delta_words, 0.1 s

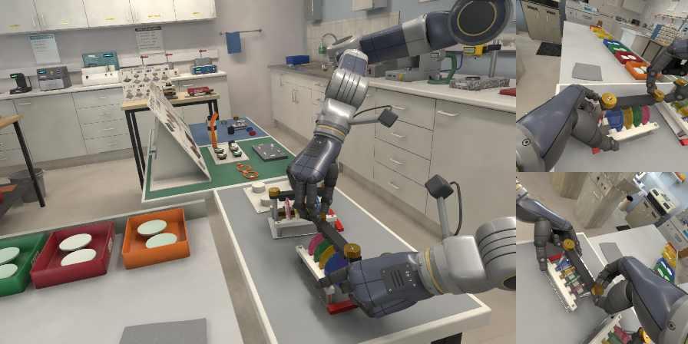R 88 311 591, 1 100 0, -73 0 -68, 17, tips 14 30 124, 24 63 125, 6 62 125, -10 42 56, -22 42 51. L 121 377 479, -21 65 73, 96 1 27, 61, tips 16 4 125, 16 -99 126, 6 -45 63, -11 -43 56, -22 -42 51. Base. Camera 1274, -3 35 94, 100 8 0

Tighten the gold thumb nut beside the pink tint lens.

R left 1 near 1 cw 23 close 15t504516496i499494498m499494498r500501499l501499501 L right 1 down 1 away 1 cw 1 close 14t499466500i501536501m500500500r500500500l500500500 B500500500
